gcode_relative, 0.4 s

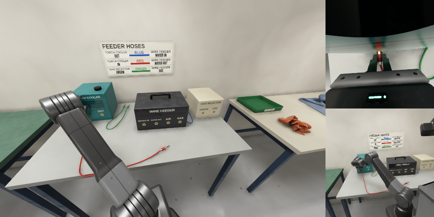R 778 261 68, 40 -10 -91, -24 -97 0, 15. Base. Camera -85 -32 600, 77 -32 -55, -39 -92 0

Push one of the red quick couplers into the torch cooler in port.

G91 G1 X-0.8 Y0.5 Z0.3 A0.0 B-0.1 C0.2 S33.7
